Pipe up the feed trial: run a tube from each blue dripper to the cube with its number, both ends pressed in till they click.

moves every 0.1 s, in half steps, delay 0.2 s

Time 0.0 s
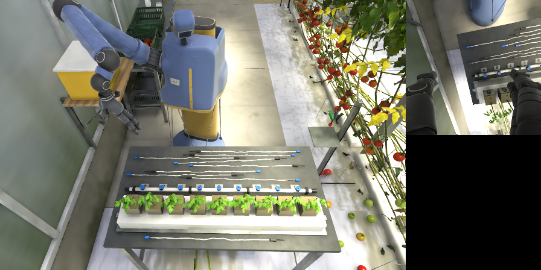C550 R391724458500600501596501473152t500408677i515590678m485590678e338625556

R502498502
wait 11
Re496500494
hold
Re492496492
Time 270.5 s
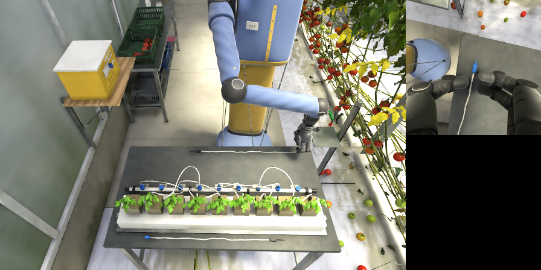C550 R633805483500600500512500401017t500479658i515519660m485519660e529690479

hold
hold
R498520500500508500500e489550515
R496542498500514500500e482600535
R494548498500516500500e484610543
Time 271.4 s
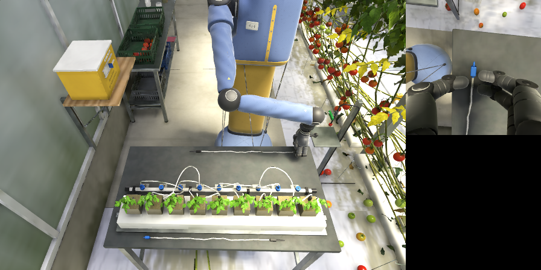C550 R632815482500600501501501400017t500479658i515519660m485519660e526711487

R502514502e502488494
Re500492496
Rt500504501i500496501m500496501
Rt500505501
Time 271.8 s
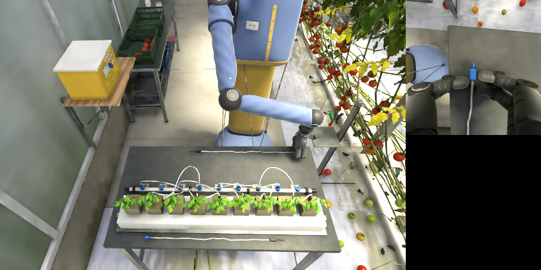C550 R631818482500600500499500400016t500479658i515518659m485518660e527710487

Rm500495500
Rt500504500i500495500m500495500
Rt500498500i500499500m500495500
Rt500498500i500501500m500495500
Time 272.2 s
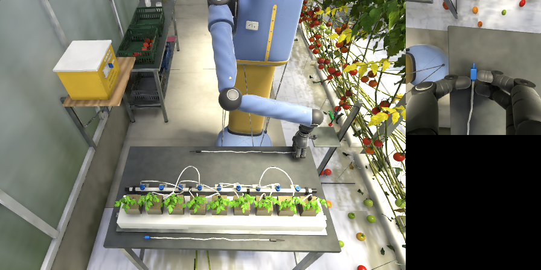C550 R632818482500600500499500400008t500484658i515515660m485514660e527710487

Rm500495500
R500504502m500496501
Ri500501501m500496501
Rm500496501
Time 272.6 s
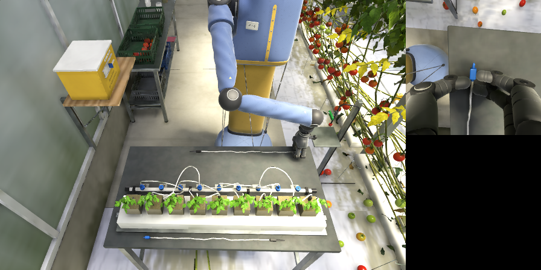C550 R632819482500600500500500400006t500483658i515514659m485509659e527710487

Rm500496501
Rt500502500m500501500
Rt500504499i500498500m500499499
Rt500507498i500496499m500498498
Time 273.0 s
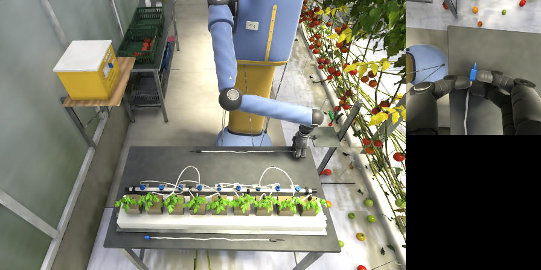C550 R632819482500600500500500400004t500483658i515514659m485505660e527710487

Rm500497498
Ri500495499
Rm500496499
hold
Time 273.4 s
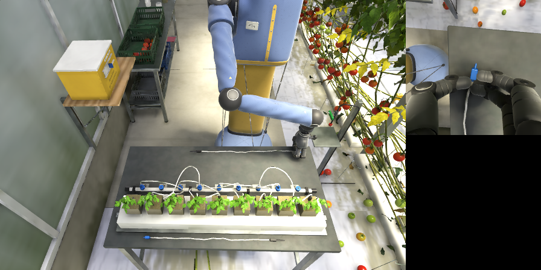C550 R632819482500600500499500400003t500485658i515514659m485505659e527710487

hold
R500488502e496512506
R500474500e492518508
R500458496500498498500e490500500
R498448492496492498500t500504498i500497499m500498499e487472487
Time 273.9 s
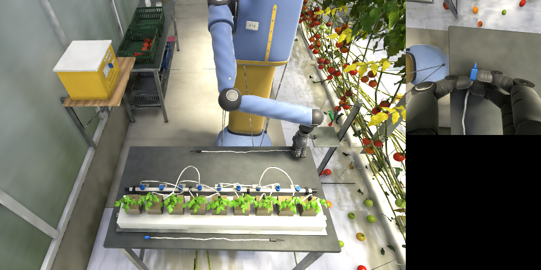C550 R632817482500600500499500400002t500485658i515514660m485505660e526711487

R497444488490484496500t500503499e479446475
R497448486486476493500e467438470
R495456484485470489500e457466484
R495464482485470489500t500504498i500496499e448488495
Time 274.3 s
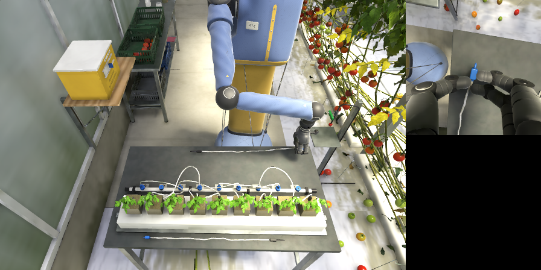C550 R631806479503600495508495401003t500484659i515514660m485505660e523705485

R493472480485470489500t500505497i500496498m500497498e444488497
R495474478483468487500t500506497i500495498m500496498e442488499
R493474476483470487500
R493476474483470489500t500507497i500494498
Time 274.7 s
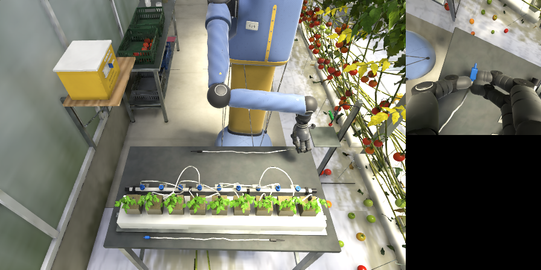C550 R630799474514598485531481407002t500485659i515514660m485505660e513699482

R493478474483470489500m500496498
R493482474483470489500
R491484470483470489500t500507496m500495497
R493484470481470489500i500493497
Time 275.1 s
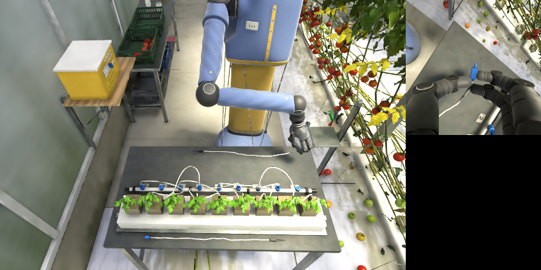C550 R628794468526594476549466420002t500485659i515514660m485504660e500697482

R493486470479472489500e433494513
R493488470479472489500
R494486468478472491500
R492488468476472491500
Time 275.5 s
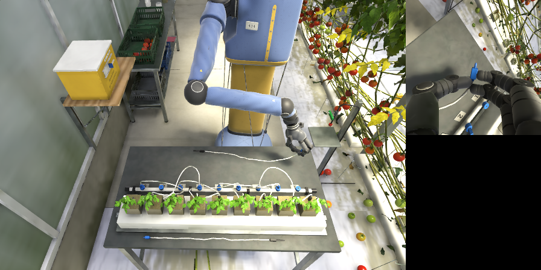C550 R627791461539587470562451439001t500485659i515514660m485504660e486695485

R493490470474474491500
R493490470472476493500e451496516
R494490468472476495500
R494488468470476495500
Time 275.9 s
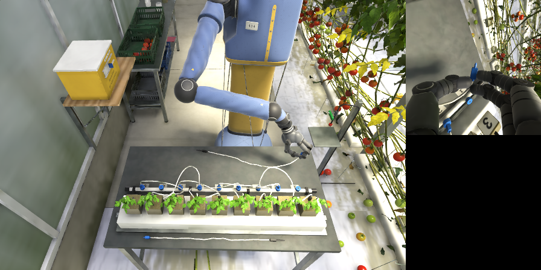C550 R625788453551578464569438463001t500485659i515514660m485504660e474694488

R491492470470478497500
R493492472468480498500e471500513
R495492472468482498500e478498509
R495492472466484500500e482504509
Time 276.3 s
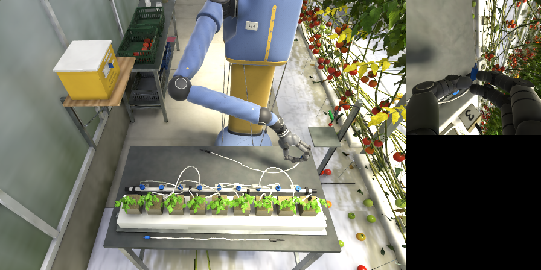C550 R624786446559568457572431490001t500485659i515514660m485504660e466693490

R495494472466486502500e488506507
R495494472466488502500e492506506
R495494472464490504500t500506497i500494498m500497498e498508504
R495496474464492506500t500507496i500493497m500496498
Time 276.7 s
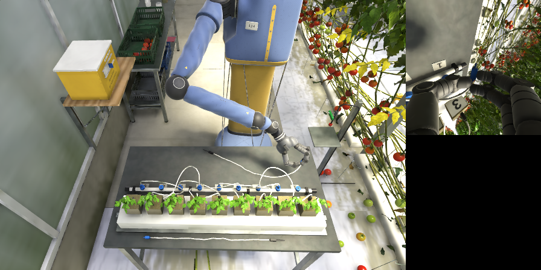C550 R622784438565557449572433516001t500485659i515514660m485504660e463692492

R497498474464492508500
R497498474465494510500
R499498476465496510500e518512497
R499502478465498512500e524512495
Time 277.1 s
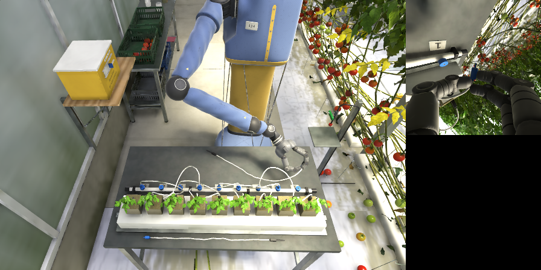C550 R621783432565545440574444538001t500485659i515514661m485503660e464694492

R499502476465500514500e526516495
R499504478465500514500e530520495
R501506480465502514500e534522496
R499506478467504516500e530536503
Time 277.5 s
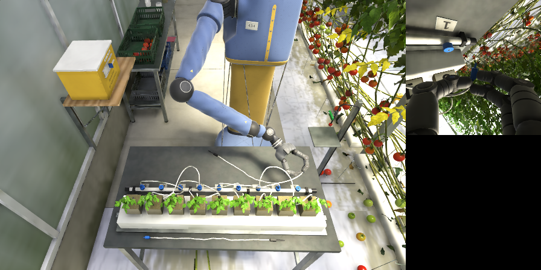C550 R620784426563535430578464552001t500485659i515514661m485503660e468696491

R501508478467506518500e525552513
R501512482469506518500e523566521
R499514478469508520500e533558516
R499520474471508521500e539558516
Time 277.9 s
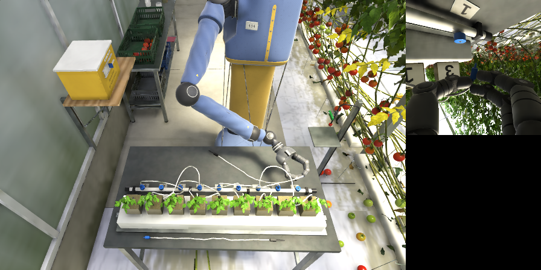C550 R620785420557524422582488556001t500485659i515514661m485503660e475703491

R503526476479508515500e531562524
R501532480488506509500e523550521
R501528486e519530511
R500522494t500505497i500495497m500497498e514518507
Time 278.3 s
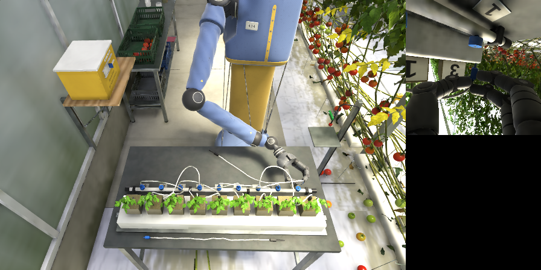C550 R619791414550517415585508552001t500485659i515514661m485503660e481715495

R500512500t500504498i500496498m500499499
hold
hold
Rm500498499
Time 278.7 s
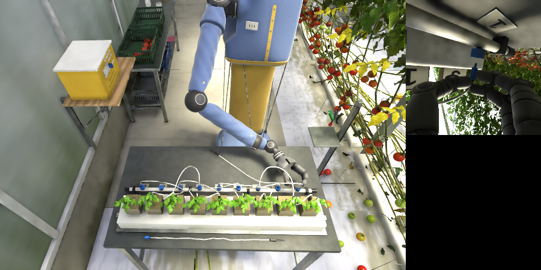C550 R619795413550516415585510551001t500485659i515514660m485504660e484720497

hold
hold
hold
hold
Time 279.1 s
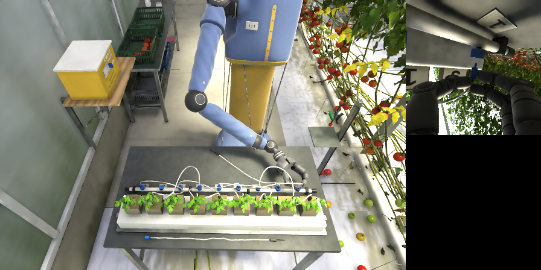C550 R619795413550516415585510551001t500485659i515514660m485504660e484720497

R502504506496500500500
R500510510492500498500
R500512508
R500510502
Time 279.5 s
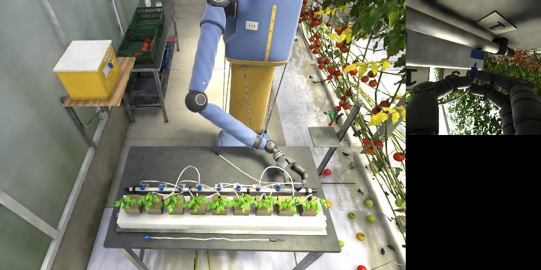C550 R619796413550514414585511551001t500485659i515513660m485504660e484721497

R502506504
R502506508
Rt500505497i500496498
Rm500497499
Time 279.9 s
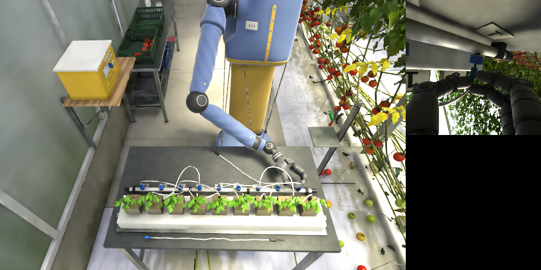C550 R619797414550512414585511551001t500485659i515513660m485504660e485723499

Rt500506496i500495498m500497498
Rm500496498
Rt500507496i500494498
hold
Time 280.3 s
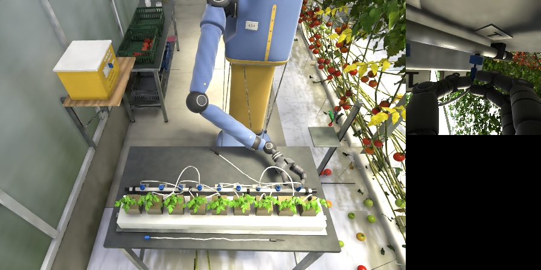C550 R618798414550512414585511551000t500485659i515513660m485503659e485724499

R502500502
R502492502
R504484500
R504478500m500496498e494482492
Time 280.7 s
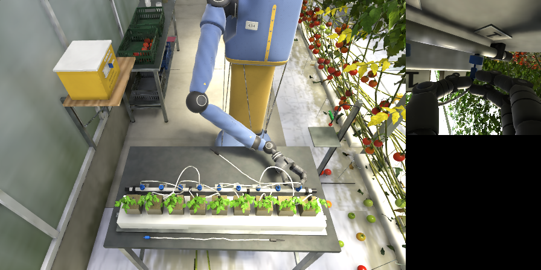C550 R618797414550512414585511551000t500485659i515513660m485503659e485724499

R502482500502500502500
R504492498504500502500
R504500496504500502500
hold
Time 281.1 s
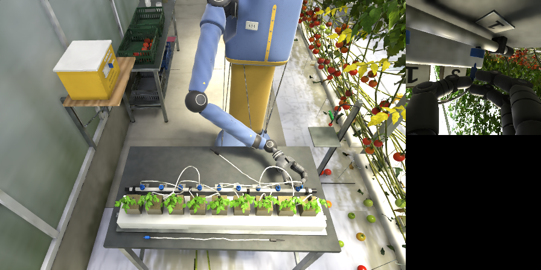C550 R619794414550514414585511551000t500485659i515513660m485503659e484721498

hold
hold
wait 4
R493504518496500500500
R485508529494500500500
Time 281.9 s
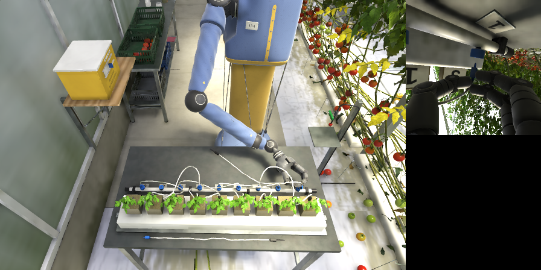C550 R619795413550515414585511551000t500485659i515513660m485503659e484720497

R489508521
R500504508
R504508502
R504510500
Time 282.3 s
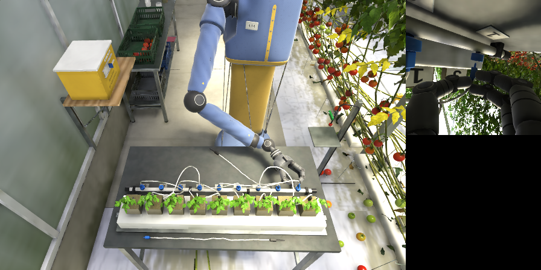C550 R616796417550513414585512551000t500485659i515513660m485503659e482722499

R508508494
R511506489
R510504491
R506506492
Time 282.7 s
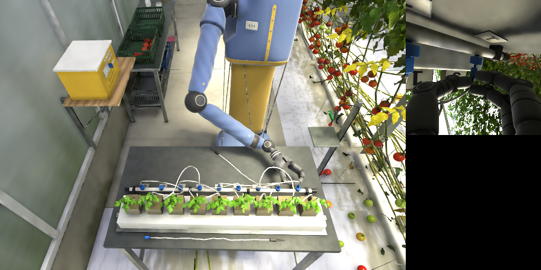C550 R617798417550513414585512551000t500485659i515513660m485503659e484724500

Re508500496
hold
hold
R502504498
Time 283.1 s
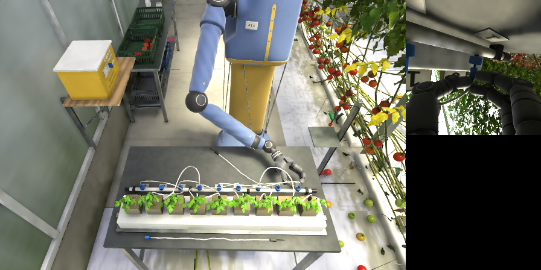C550 R618798416550513414585512551001t500485659i515513659m485503659e485723499

R502504498498500498500t500510495i500493497m500494497
R502502498500500494500t500517490i500487494m500489493
R502502500505500488500t500525482i500480488m500482487
R502508500t500527480i500478487m500481486
